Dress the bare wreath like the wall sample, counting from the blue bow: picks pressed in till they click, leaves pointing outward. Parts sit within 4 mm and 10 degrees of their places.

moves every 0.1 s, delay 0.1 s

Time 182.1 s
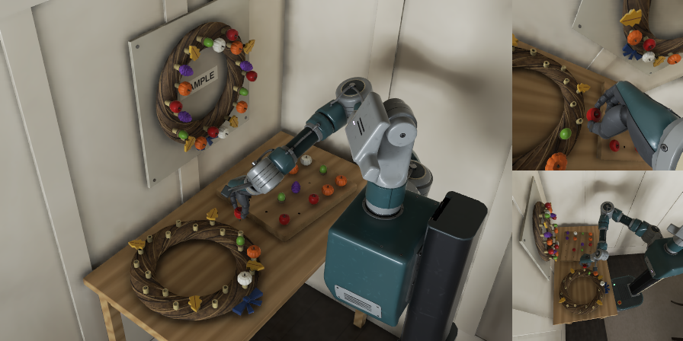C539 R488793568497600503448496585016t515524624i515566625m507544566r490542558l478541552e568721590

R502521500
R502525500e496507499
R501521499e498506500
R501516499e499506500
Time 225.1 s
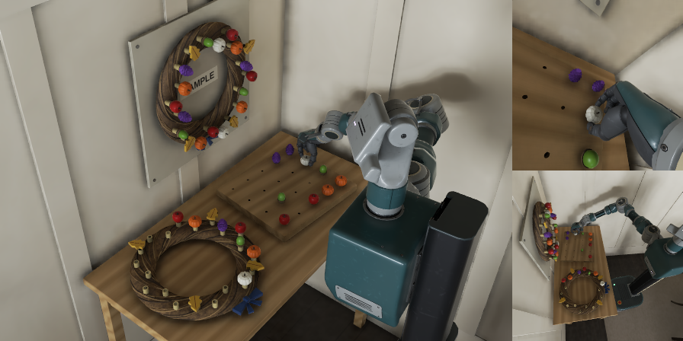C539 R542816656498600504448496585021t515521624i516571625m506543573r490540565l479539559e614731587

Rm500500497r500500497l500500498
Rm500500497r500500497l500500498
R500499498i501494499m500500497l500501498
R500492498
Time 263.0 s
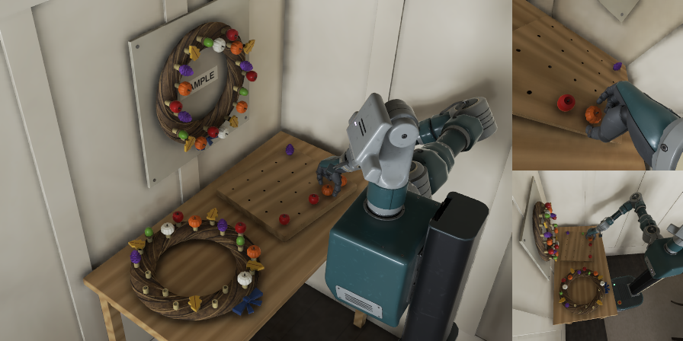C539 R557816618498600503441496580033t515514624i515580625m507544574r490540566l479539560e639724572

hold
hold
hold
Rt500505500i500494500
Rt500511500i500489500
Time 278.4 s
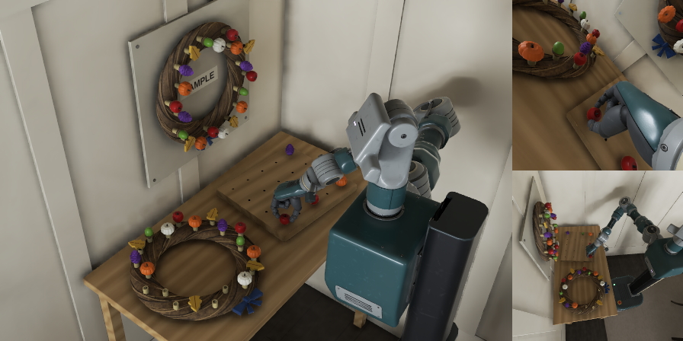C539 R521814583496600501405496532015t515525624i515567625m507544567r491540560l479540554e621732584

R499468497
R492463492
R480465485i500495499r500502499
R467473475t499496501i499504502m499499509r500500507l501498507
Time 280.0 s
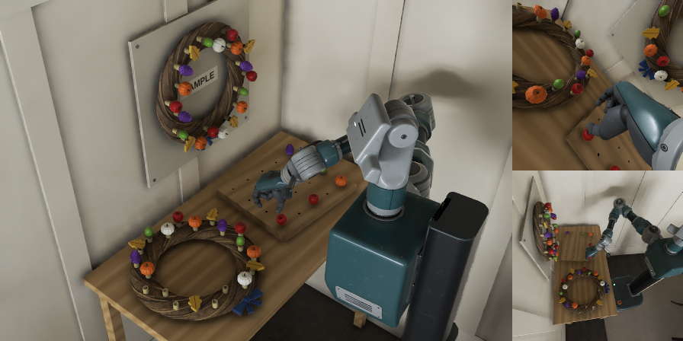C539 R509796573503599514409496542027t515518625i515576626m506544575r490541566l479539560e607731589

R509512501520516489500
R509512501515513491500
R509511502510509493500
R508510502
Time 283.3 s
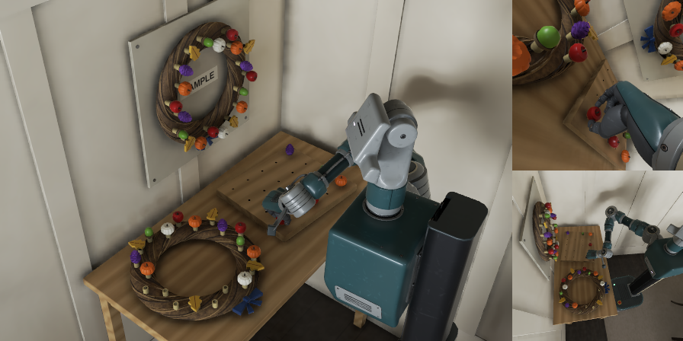C539 R518814580525590535424496565016t515525624i515570625m506543573r490540565l479539559e589741591

Rm500500497r500500497l501500497
Rt501506499
Rt501506499m500500497r500500497l501500498
Ri501495499m500500497r500500497l500500498
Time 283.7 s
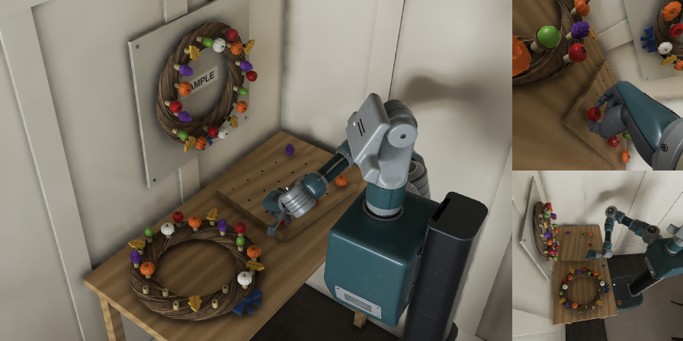C539 R518814580525590535424496565016t515525624i515568625m507543571r490540563l479539557e589741591

Rm500500497l500500498
Rt500506499m500500497r500501498l500500498
R500499498
R499497498
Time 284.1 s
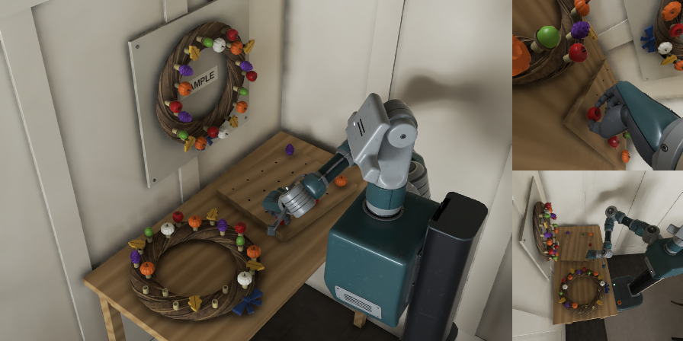C539 R518814580526590535424496565015t515525624i515568625m507544567r490540560l479540554e589741591

R498495497m500501499r500501499l500501499
R498493496
R498490496
R499485497
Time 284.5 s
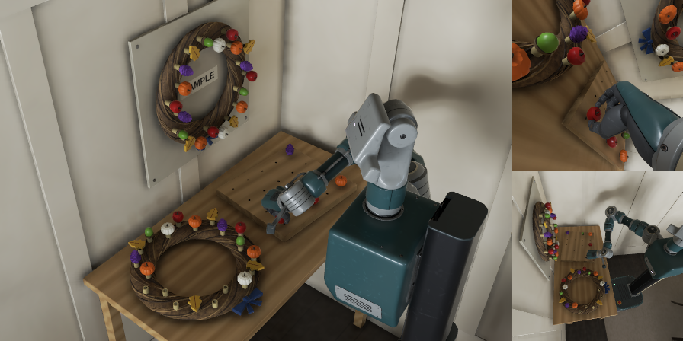C539 R517811579525590535424496565016t515526624i515568625m507544566r490541559l478541553e589741591

R499478498
R497471497499499501500
R487469490498498502500e495485502
R473473480497496503500e479489502
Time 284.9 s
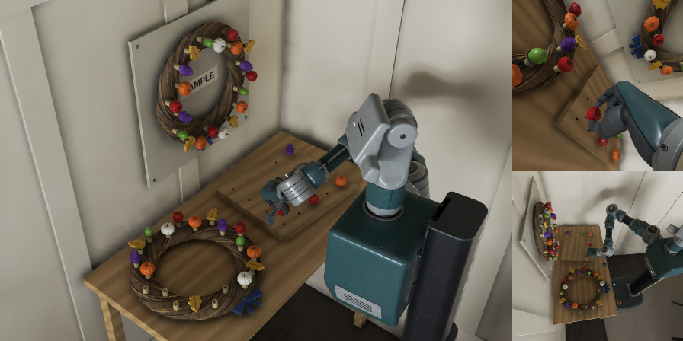C539 R516801578524591534424496565016t515526624i515568625m507544566r490541559l478541553e590738591

R460479470496494503500e463495500
R453486465495494503500e455498498
R450491463494494504500e451498494
R449494463494494505500
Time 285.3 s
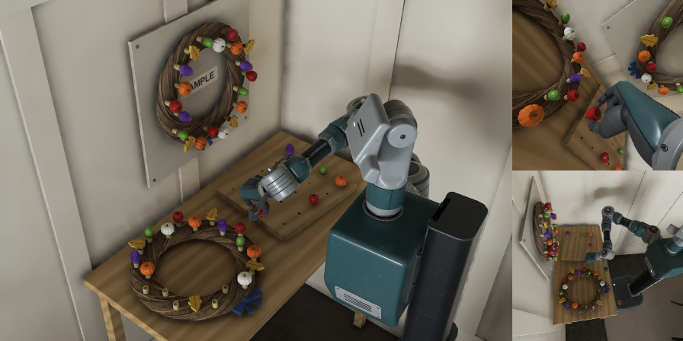C539 R498793566517594530419496559016t515526624i515568625m507544566r490541559l478541553e576735591

R449495462494493505500
R449496462494493504500
R449497462494493504500e457501483
R448498462493493504500e459500481
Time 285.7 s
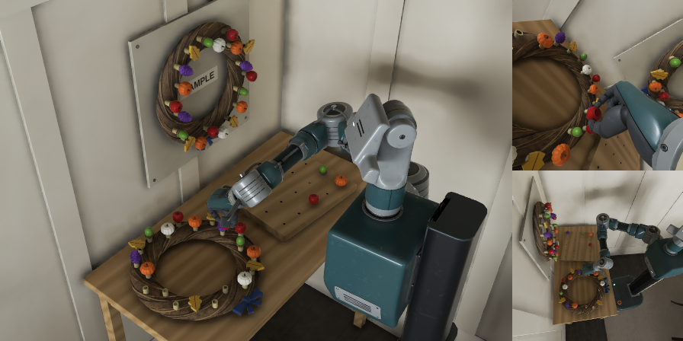C539 R476790550509597523414496551016t515526624i515568625m507544566r490541559l478541553e555737586

R448498462493494504500e461502479
R448499462494494504500e462505476
R448500462494493504500e464504474
R449501462493493504500e466504472
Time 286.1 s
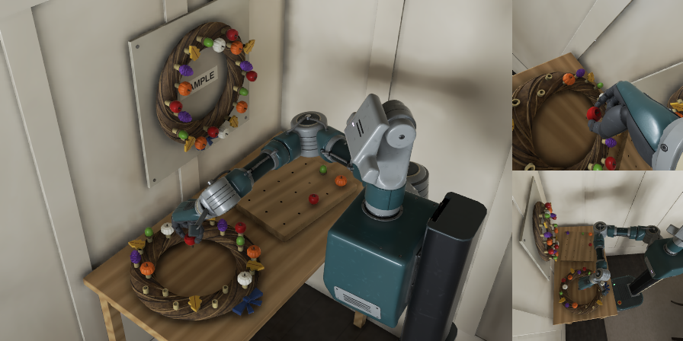C539 R453789534503599514410497543016t515526624i515568625m507544566r490541559l478541553e537738577

R450501464493494504500e468503471
R453502466493494504500e471503471
R462504472495495503500
R473506481496496503500
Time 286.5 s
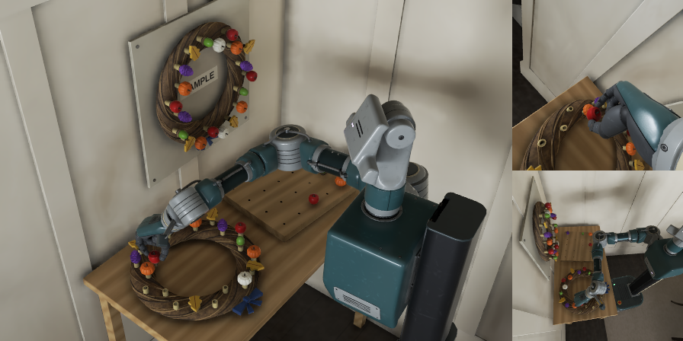C539 R433790519498600504406497535016t515526624i515568625m507544566r490541559l478541553e523740565

R485507489
R494508496
R499508499
R501506500
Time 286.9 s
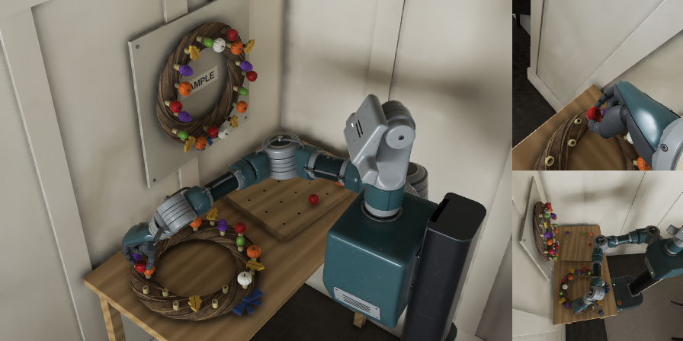C539 R427793515496600502405496532016t515526624i515568625m507544566r490541559l478541553e519743559

R501503499
hold
hold
R501510499500499500500
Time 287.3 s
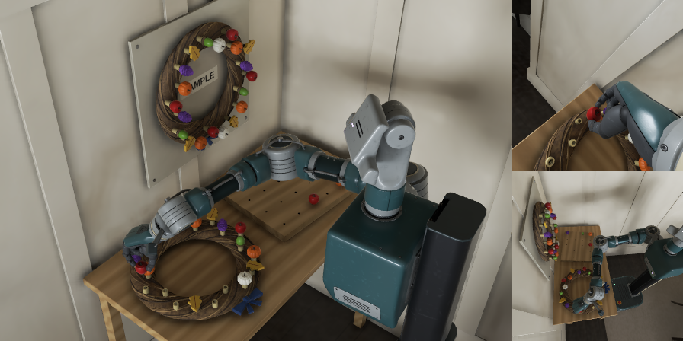C539 R427794515496600502405496532016t515526624i515568625m507544566r490541559l478541553e519744559

R501520499
R501524500
R501521499
R501517499
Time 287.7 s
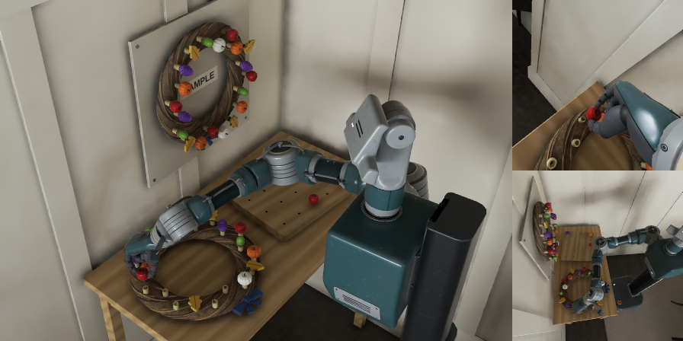C539 R427801515496600502405496532016t515526624i515568625m507544566r490541559l478541553e520747558

R501513499
R500509499
R501508499e499499499
R501505499
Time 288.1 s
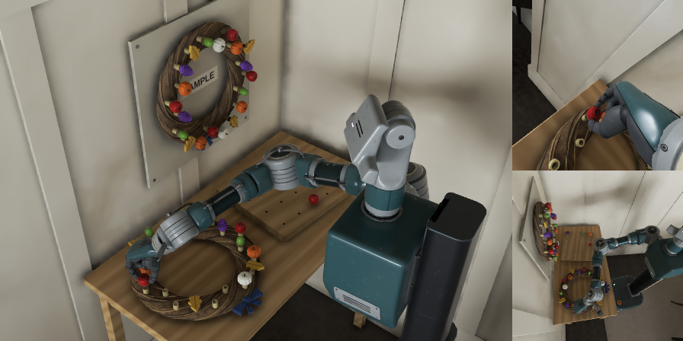C539 R427806515496600502405496531016t515526624i515569625m507544566r490541559l478541553e520750557

hold
hold
hold
R500504499t501504499i500495499r500501499
R500506499t500501500i500498500r500501500
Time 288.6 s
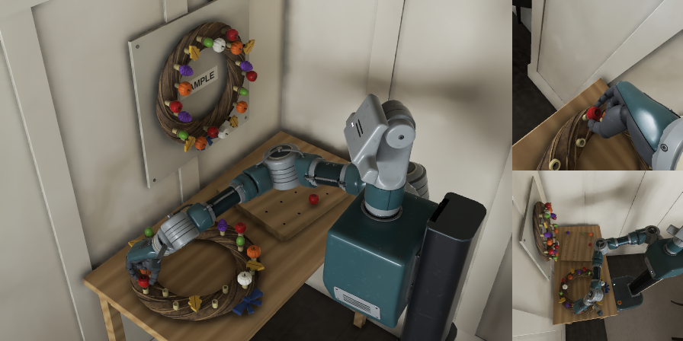C539 R427807515496600502405496532016t515526624i515569625m507544566r490541559l478541553e520750557

R501505498t500499500i500501500r500499500
R501503499t500499500r500499500
R500501499t500498500i500502500
R500499499t500497500i500503500
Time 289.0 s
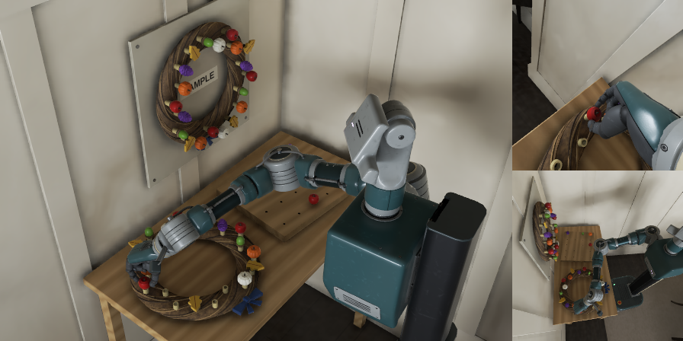C539 R427808515496600502405496531018t515524624i515570625m507544566r490541559l478541553e520751557

R502493499t500493500i500506500m500500501r500500501l500500501
R504488498m500499505r500499503l500499503
R508486497m500500506r500498503l500499504
R512487495m500500506r500498503l500499504
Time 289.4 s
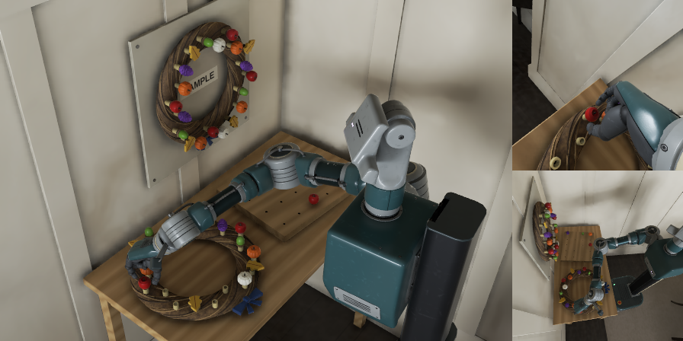C539 R428805515496600502405496532026t515518624i515576625m507544569r491540560l478540555e520750558

R515493495i500501500r500500502l501499503
R515499495m500499502r500500502l500500502
R511505496r500500502l501500501
R506509498m500500501r500500502l500500501
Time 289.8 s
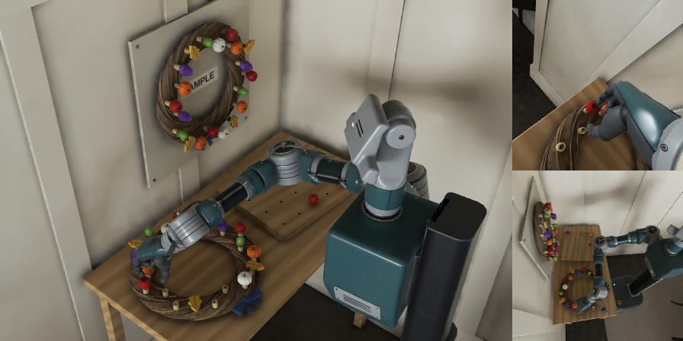C539 R434802513496600502405495532028t515517624i515577625m507544573r491539563l478539559e522749561

R502510498e500500500
R501510498e499499499
R501512499r499501501
R501513499
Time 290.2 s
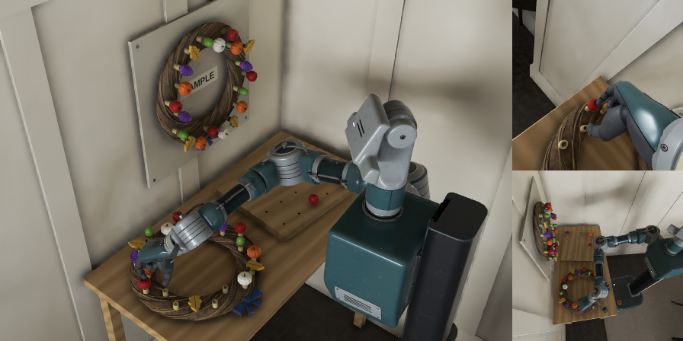C539 R434804513494600502405494532028t515517624i515577625m507544574r491539565l478539559e523750561

Ri500500501
hold
R502512499
hold
R502510499
R501500499t500506500i501495500m500500499
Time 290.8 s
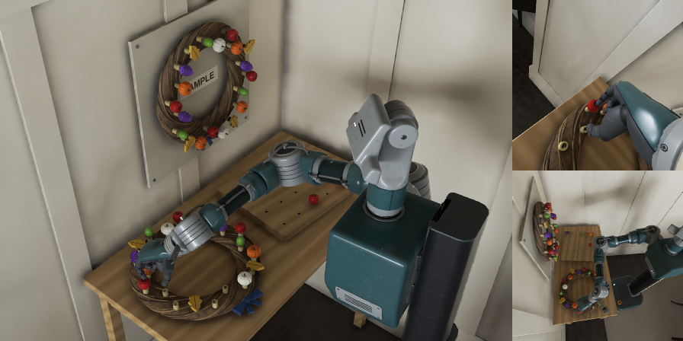C539 R434804513493600502405493531027t515517624i515575625m507544574r490540566l478539560e523750561

R501489501t501513498i502488498m500500497r500501498l501500498
R505484508t501520496i502481496r500500497
R512484518500501499500t500496501i500504501m500500501r500500501l500500501
R520490532500502500500e522490526
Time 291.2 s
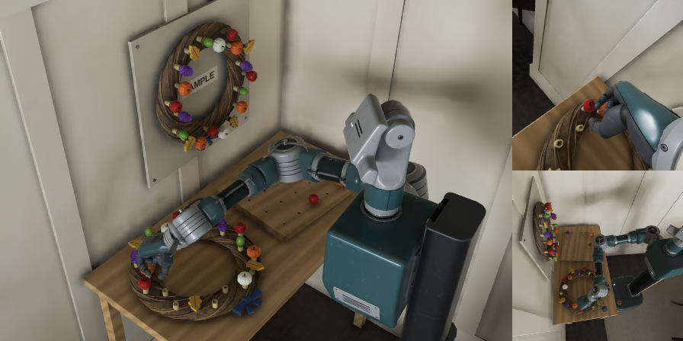C539 R435800515496600502405495532006t516532622i516562623m507544571r490540564l479539558e524748562

R526494543500504500500i499512502e532490533
R531497551500505499500t500495500e540493535
R533497554500506499500l501500500e543492533
R533498555500506500500e546492530
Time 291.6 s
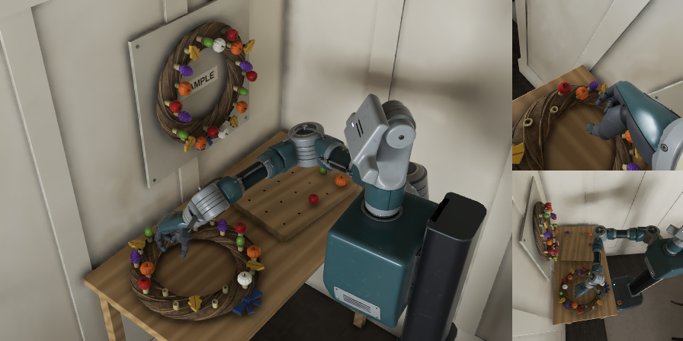C539 R447797534496600502407496537025t515519625i515574625m507544574r490540566l478539560e536745575

R533499555500506500500e547492526
R533500555500507499500e547493522
R533501554500507499500e547491519
R533501554500506500500e546490515
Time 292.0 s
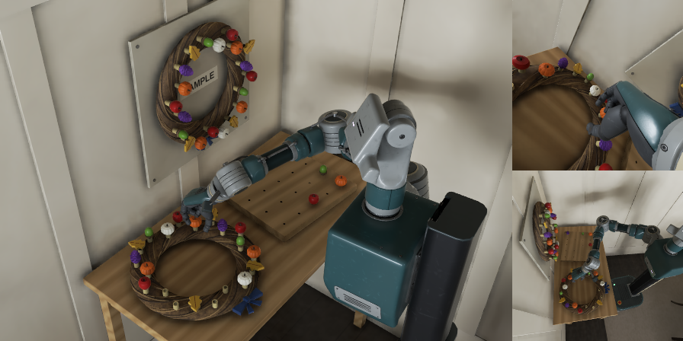C539 R461796558496600502411496546025t515519624i515574625m507544574r490540566l479539560e556743586

R532500555500506500500
R532500555500506500500
R533501555500507500500
R533501555501507500500
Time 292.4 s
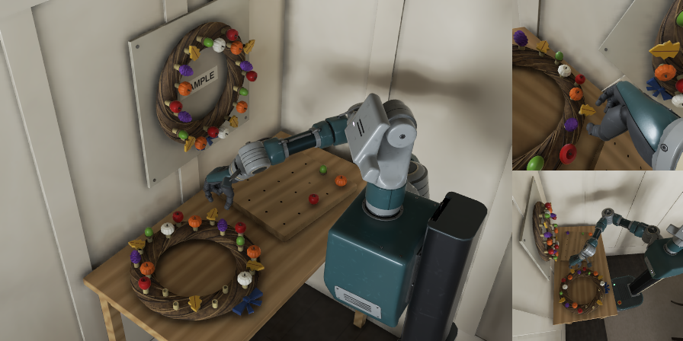C539 R475796582496600502416496554025t515519624i515574625m507544574r490540566l479539560e576740591

R533501555501506500500e537488502
R532501555500506500500
R532501555500507500500
R533502555501507500500
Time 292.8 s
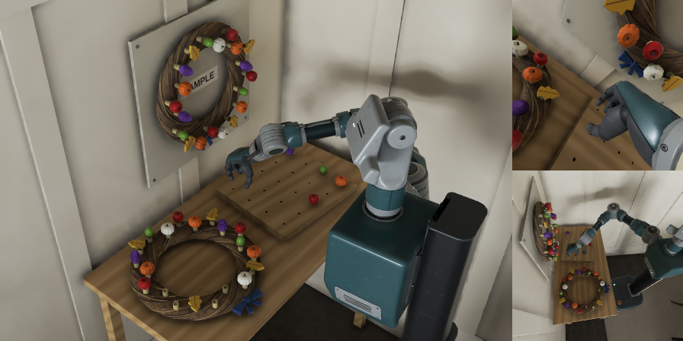C539 R489797606496600502421496561025t515519624i515574625m507544574r490540566l479539560e592736591

R533502555501506500500
R533502555500506500500
R532502555500507500500e512495498
R532503555501507500500e507495499
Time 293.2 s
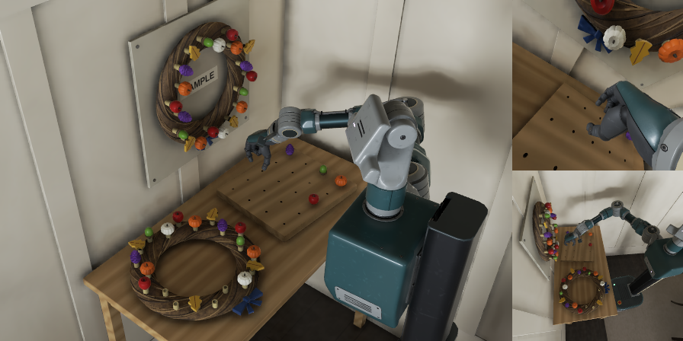C539 R503798630497600502427496569025t515519624i515574625m507544574r490540566l479539560e602735590

R533503555501506500500e505498499
R533504555501506500500e501500500
R532504554501507500500
R528504549501507500500
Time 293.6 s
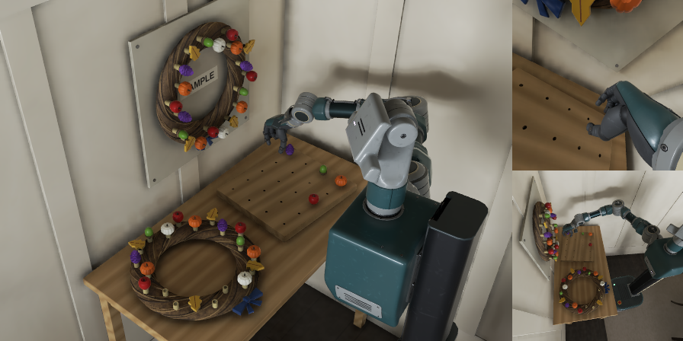C539 R517799654497600503434496575025t515519624i515574625m507544574r490540566l479539560e604734590

R524506541501506500500
R517508527501504500500
R510510514501503500500
R504510505
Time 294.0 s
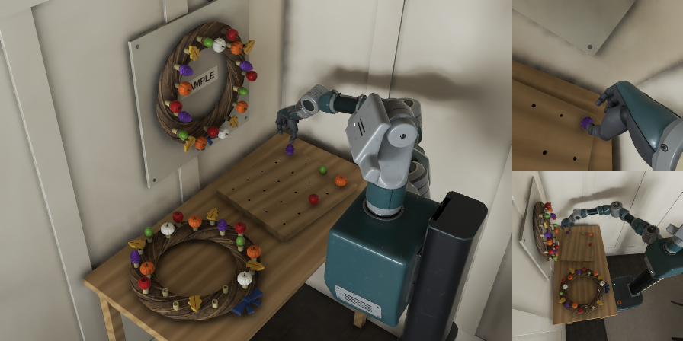C539 R526802669497600503440496580025t515519624i515574625m507544574r490540566l479539560e600736590

R501509501
R500506498500500500500
R500503498
R500501498
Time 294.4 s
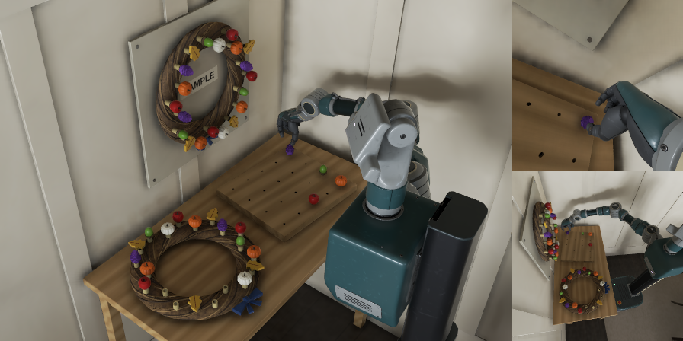C539 R527806670497600503440496580025t515519624i515574625m507544574r490540566l479539560e599738590

hold
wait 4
R501499498
hold
hold
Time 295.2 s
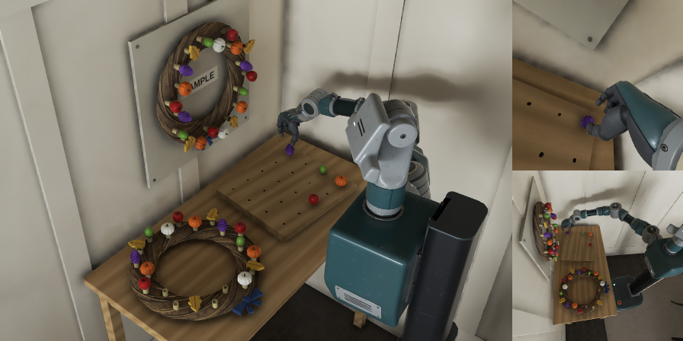C539 R527806670497600503440496580025t515519624i515574625m507544574r490540566l479539560e599738590

hold
R503509497
R506518496
R507521496
R505517497
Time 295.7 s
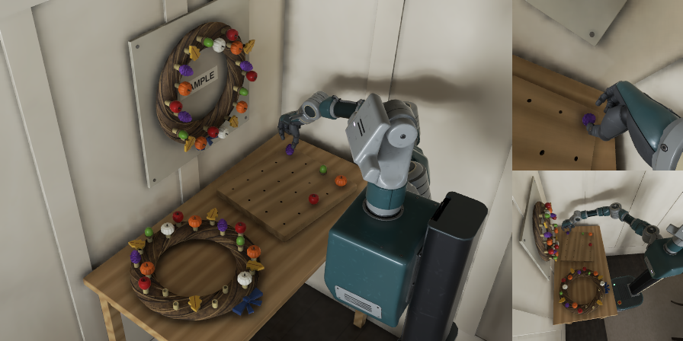C539 R528809670497600503440496580025t515519624i515574625m507544574r490540566l479539560e599739590

R503512497
R501507498
R501504498
hold
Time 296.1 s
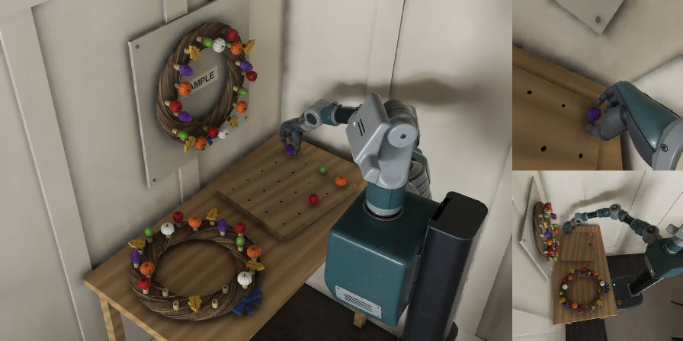C539 R529815669497600503440496580025t515519624i515574625m507544574r490540566l479539560e599741590

hold
hold
Rt500506500i500495500
Rt500510500i500490500
Rt500504500i500497500r500500499l500500499
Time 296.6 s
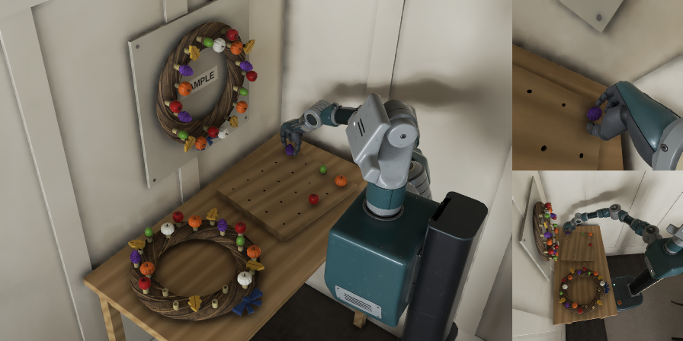C539 R529815669497600503440496580021t515521624i515572625m507544574r490540566l479539560e599741590

Rr501500500
Rt500503500i499500500
Rt500503499i500495499r500500499
Rt501506499i501492499m500500497r500500497l500500498
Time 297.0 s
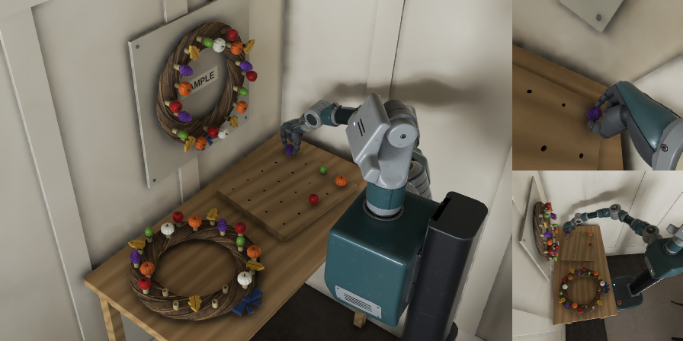C539 R529815669497600503440496580015t515526624i515569625m507544574r491540566l479539559e599741590

Rt500499500i501500500m499500500r499500500l500500501
Rt500504500i500498500l501500500
Rt500507499i500496499m500500498r500501498l500501498
Rr500500497l501500497
